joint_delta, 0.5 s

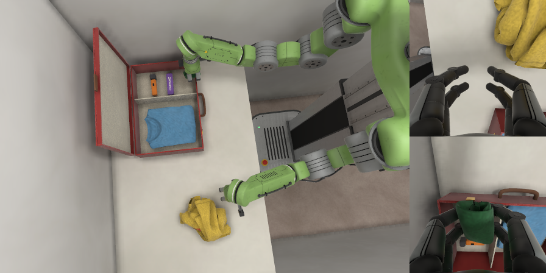R joints 8 10 53 50 120 149 18, 567 -262 135, -1 1 -100, -7 100 1, 19, tips 18 -18 147, 18 17 146, -18 16 146, -18 -17 146. L joints 13 -29 87 50 128 137 -60, 454 282 111, 0 0 -100, 100 9 0, 33, tips 18 25 147, 18 -25 147, -18 -25 147, -18 25 147. Torso joints 743. Base. Camera 565 253 1257, -2 -19 -98, -99 11 -1

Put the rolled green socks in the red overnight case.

R506637326483592375622498t500501500i500499499m500499500r500500500 L500499501500500500499501t500499500i500501500m500501500r500500500 B500500500
